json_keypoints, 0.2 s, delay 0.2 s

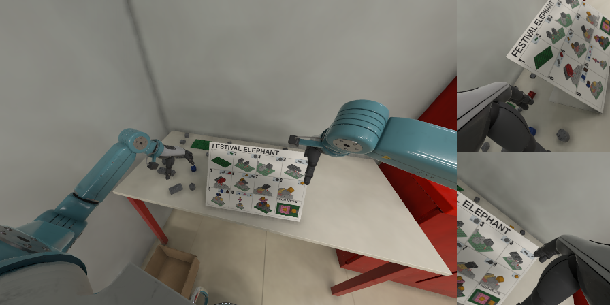R 515 -58 326, 0 0 -100, 100 0 0, 96, tips 15 -12 123, 21 106 124, 4 106 125. L 452 395 186, 0 0 -100, -94 34 0, 96, tips 15 12 123, 21 -106 124, 4 -106 125. Base. Camera 127 33 654, 70 30 -65, 40 -92 0
{"right": {"points": [515.5, -58.1, 445.9, 457.3, -57.9, 326.0, 573.3, -58.0, 325.8], "thumb": [15.0, -12.0, 123.1], "index": [21.2, 105.6, 124.2], "middle": [4.0, 106.3, 125.3]}, "left": {"points": [452.6, 395.0, 305.7, 397.7, 414.5, 185.9, 506.8, 375.1, 185.6], "thumb": [15.1, 11.9, 123.1], "index": [21.2, -105.6, 124.3], "middle": [4.1, -106.2, 125.3]}, "base": [0.0, 0.0, 0.000]}

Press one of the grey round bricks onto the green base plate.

{"right": {"points": [514.3, -57.5, 446.2, 456.3, -57.5, 326.2, 572.3, -57.5, 326.2]}, "left": {"points": [451.5, 395.7, 305.8, 396.9, 415.1, 185.8, 506.0, 375.7, 185.8]}, "base": [39.9, 11.8, -0.011]}
